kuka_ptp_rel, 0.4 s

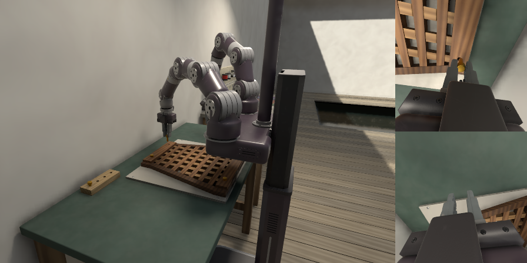R joints 39 17 35 108 0 20 52, 310 -389 130, 0 0 -100, -100 1 0, 25. L joints -38 53 20 58 0 49 127, 467 -128 108, 0 1 -100, 100 -1 0, 17. Torso joints 803. Base. Camera -165 973 566, 36 -87 -33, -92 -38 1

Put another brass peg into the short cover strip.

R: PTP_REL {A1 0.06, A2 -0.02, A3 0.01, A4 0.03, A5 0.06, A6 -0.02, A7 -0.12}
L: PTP_REL {A1 -0.73, A2 1.67, A3 -0.09, A4 -1.14, A5 -0.02, A6 -0.45, A7 0.74}
L: GRIP(0.0)
